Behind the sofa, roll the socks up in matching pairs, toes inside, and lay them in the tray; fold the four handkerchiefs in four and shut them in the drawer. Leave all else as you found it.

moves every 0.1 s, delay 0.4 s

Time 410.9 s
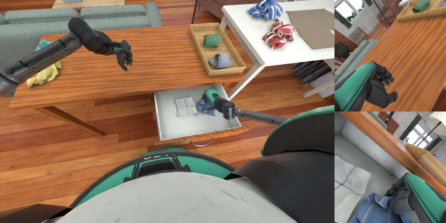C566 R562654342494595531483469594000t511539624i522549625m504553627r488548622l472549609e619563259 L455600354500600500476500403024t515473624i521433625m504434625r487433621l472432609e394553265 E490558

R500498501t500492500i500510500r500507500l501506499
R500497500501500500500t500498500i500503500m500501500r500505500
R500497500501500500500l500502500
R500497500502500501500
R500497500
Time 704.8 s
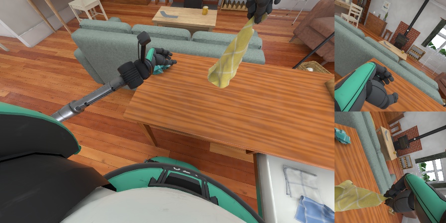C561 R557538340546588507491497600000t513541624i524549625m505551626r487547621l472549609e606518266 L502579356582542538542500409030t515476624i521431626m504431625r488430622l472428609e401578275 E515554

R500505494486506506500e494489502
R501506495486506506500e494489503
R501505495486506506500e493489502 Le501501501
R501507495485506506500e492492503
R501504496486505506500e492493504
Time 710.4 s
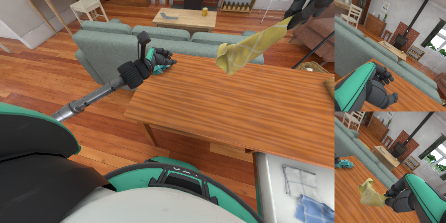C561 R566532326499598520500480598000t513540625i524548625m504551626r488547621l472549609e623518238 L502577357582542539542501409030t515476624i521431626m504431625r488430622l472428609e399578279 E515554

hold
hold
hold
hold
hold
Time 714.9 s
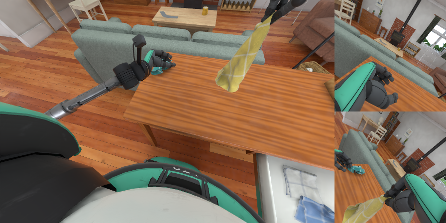C561 R561535333495597522465478591000t513540624i524548625m504551626r488547621l472549609e624521237 L501580354585542531534500406030t515476624i521431626m504431625r488430622l472428609e396574274 E515554

R496503500503483499500 L499501496500505500500
R496503500503483499500 L499501496500505500500
R495503500502482499500e498501507 L499501496500504500500
R495503500502482499500e498501507 L498501496500504500500
R496502500503483499500e497505510 L498501496500505500500
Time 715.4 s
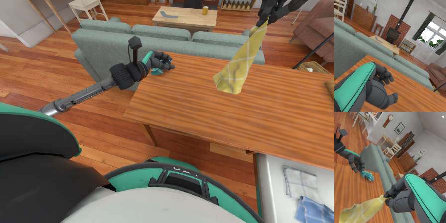C561 R559537332489596524438474574000t512541624i524548625m504551626r488547621l472549609e624524237 L501581352587542524526500404030t515476624i521431626m504431625r488430622l472428609e393570273 E515554

R496503499503483500500e497507510 L498502496500505500500
R496503500503483501500 L499502496500505500500
R496503500503483501500 L499501496500506500500
R495503500502483501500 L499501496500506500500
R496503500502483501500 L498502496500506500500
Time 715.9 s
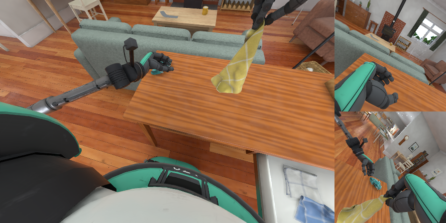C561 R556538332482595524417472549000t512541624i523547625m504551626r488547621l472549609e623526240 L500581349589543516518500402030t515476624i521431626m504431625r488430622l472428609e389565273 E515554

R496504500502482501500 L498502496500506500500
R495503500503482501500 L499501496500506500500
R495504500503483501500 L499501496500505500500
R496503500503483501500 L499501496500506500500
R496503500502483501500e489501518 L498502496500506500500
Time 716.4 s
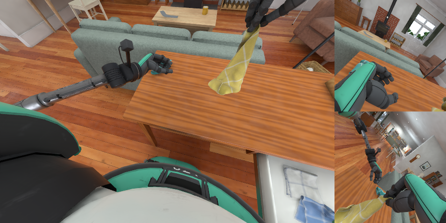C561 R553540332473594522407469519000t512541624i523547625m504552626r488547621l472549609e621529247 L500582347590543507508500400030t515476624i521431626m504431625r488430622l472428609e387559273 E515554

R495503501502483501500e488499518 L498501496500506500500
R495503501503483501500 L498501495500506500500
R495504500503483501500 L499501495500506500500
R495504500502484501500 L498502496500505500500
R497502500501490501500
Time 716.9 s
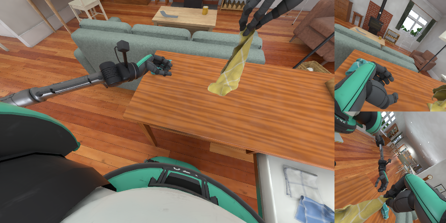C561 R551542332464592516407466487000t512541624i523547625m504552626r488547621l472549609e616532256 L499583345591542498497500400030t515476624i521431626m504431625r488430622l472428609e385553275 E515554

R499500500501496500500
hold
hold
hold
hold
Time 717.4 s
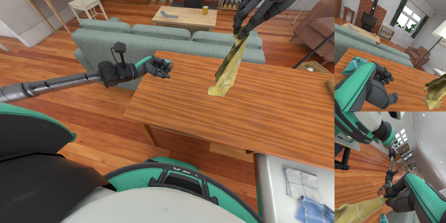C561 R548544332459591510415465461000t511541624i523547625m504552626r488547621l472549609e609533264 L498584342590542490489500401030t515476624i521431626m504431625r488430622l472428609e384548276 E515554

hold
hold
hold
hold
hold
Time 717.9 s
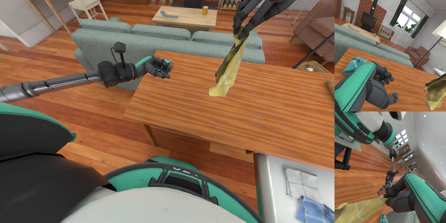C561 R548544332459591510415466460000t511541624i523547625m504552626r488547621l472549609e609533264 L498584342590542490489500401030t515476624i521431626m504431625r488430622l472428609e384548276 E515554

hold
hold
hold
hold
hold
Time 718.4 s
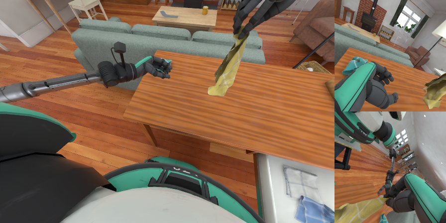C561 R548543332459591510415466460000t511541624i523547625m504552626r488547621l472549609e609533264 L498584342590542490489500401030t515476624i521431626m504431625r488430622l472428609e384548276 E515554

hold
hold
L518502498499503497500t500499500i500503500m500501500r500501500l500501500
L537506497499505495500i500502500m500501500r500505500l500505500
L545507497499506494500t500494499i500504499
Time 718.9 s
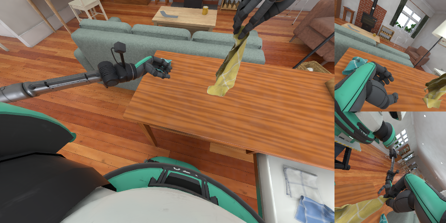C561 R548543332459591510415466460000t511541624i523547625m504552626r488547621l472549609e609533264 L498584342590542490489500401030t515476624i521431626m504431625r488430622l472428609e384548276 E515554

L544507497499506495500t500498500m500502500r500502500l500502500
L544506496499506495500t500498500m500501500r500501500l500501500e529524521
L544507496499505494500t500494498i500505499m500502499e531522520
L544507497499505494500t500501500i500499500m500501500e533519519
L541506497499505495500t500495499i500501500m500502500
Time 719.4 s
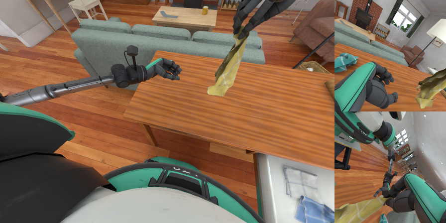C561 R548543332459591510415466460000t511541624i523547625m504552626r488547621l472549609e609533264 L508585341591538485483500401028t515475624i521433626m504431625r488433622l472431609e391557282 E515554

L526504498499503497500t500502502i500498501
Lt500499500i500501500m500501500
Lt501493498i500505499m500502499
Lt500501500i500499500m500501500
Li500498501
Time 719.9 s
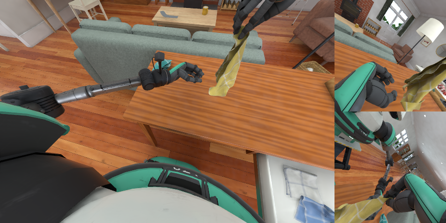C561 R548544332459591510415466460000t511541624i523547625m504552626r488547621l472549609e609533264 L534589339592527473472500404021t515471623i521436625m504434625r488435622l472433609e407567293 E515554

Li500497501
hold
hold
hold
hold
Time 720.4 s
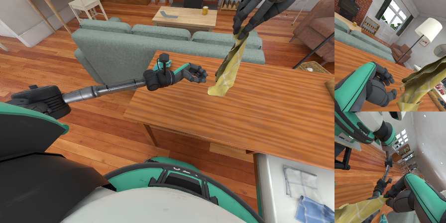C561 R548544332459591510415466460000t511541624i523547625m504552626r488547621l472549609e609533264 L536590339592526472471500404018t515469624i521437625m504436625r488435622l472433609e409568294 E515554

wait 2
L501500500495499500500
L502501500490498500500
L504501499488498501500
L505501499488498501500
L506500499488497501500
L507501498487497501500
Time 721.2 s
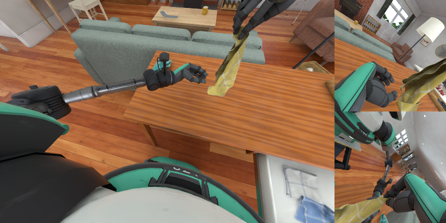C561 R548544332459591510415466460000t511541624i523547625m504552626r488547621l472549609e609533264 L536590339593525472472495404020t515471624i521436626m504435625r488435622l472433609e409568294 E515554

L508501497487497501500
L508501497488498501500
L510500497493498501500
L511500498497499501500
L513500496499500500500
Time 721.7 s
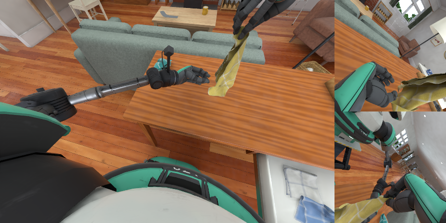C561 R548544332459591510415466460000t511541624i523547625m504552626r488547621l472549609e609533264 L539590338594520471476475406020t515471624i521436626m504435625r488435622l472433609e411571294 E515554

L514499496
L516500495
L517500496
L511500497
hold
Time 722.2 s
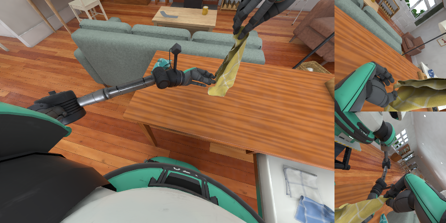C561 R548544332459591510415466460000t511541624i523547625m504552626r488547621l472549609e609533264 L545591337594517471479463409020t515471624i521436626m504436625r488435622l472433609e417575294 E515554

hold
hold
hold
hold
hold
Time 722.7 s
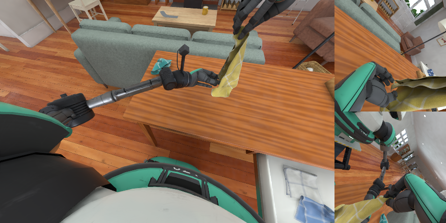C561 R548544332459591510415466460000t511541624i523547625m504552626r488547621l472549609e609533264 L551591335594517471479463409020t515471624i521436626m504436625r488435622l472433609e422578294 E515554

hold
hold
hold
hold
hold
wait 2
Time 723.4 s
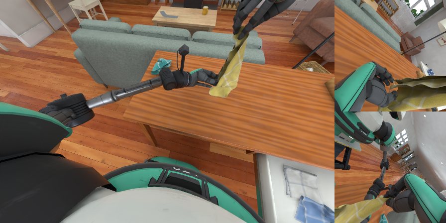C561 R548544332459591510415466460000t511541624i523547625m504552626r488547621l472549609e609533264 L551591335594517471479463409020t515471624i521436626m504436625r488435622l472433609e422578294 E515554

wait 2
L503500499t500499500i500502500r500501500l501502500
L505500499t500497500r500506500l501506500
L505500499t501491498i500505499m500502500
L505500499t501485496i499508498m500504499r500505500l500505500
L506500498t501484495i499509497m500505498r500503500
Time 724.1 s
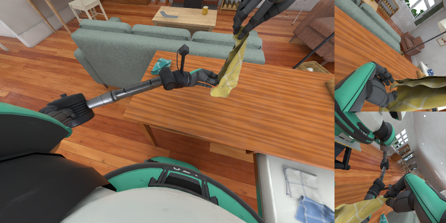C561 R548544332459591510415466460000t511541624i523547625m504552626r488547621l472549609e609533264 L551591335594517471479463409020t515471624i521436626m504436625r488435622l472433609e422578294 E515554

L505500498t501490497m500504499r500502500l500502500
L503500499t500497499i500502499r500502500l500502500
Lt500500501i500501500m500500501r500502500
Lt500502501r500502500l500502500
Lt500504502i500500501
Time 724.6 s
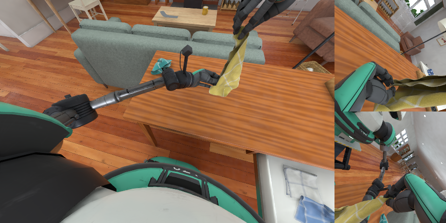C561 R548544332459591510415466460000t511541624i523547625m504552626r488547621l472549609e609533264 L554591335594517471479463409002t516458621i520443624m504439624r488441622l473439609e425580294 E515554

Lt500504501r500502500l500502500
Lt499504501
Lr500502500
Lt500502501l500501500
Lt500502501m500500501
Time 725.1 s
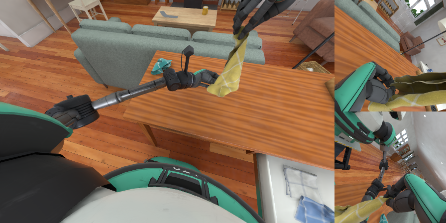C561 R548544332459591510415466460000t511541624i523547625m504552626r488547621l472549609e609533264 L554591334594517471479463409002t516459622i520443624m504440624r488444622l473442609e426580294 E515554

Li501499500
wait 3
L500498500t500501500r500499500
L501497501t500503500i500497500m500498500r500495500l500495500
L501496501t500506500i500494500m500495500r500490500l501493500
L501497501t500506501i500493501m500495500r500489500l500492500
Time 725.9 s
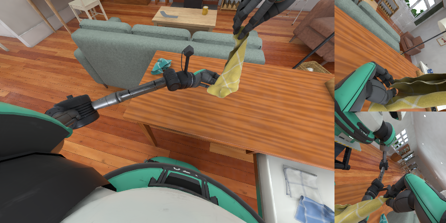C561 R548544332459591510415466460000t511541624i523547625m504552626r488547621l472549609e609533264 L554591334594517471479463409008t515464624i521442625m504440625r488446622l472444609e425580294 E515554

L501496501t500505500m500496500l500493500
L501496501i500498500l499494500
L501496500
L501497500l500498500
L501496500e500497504
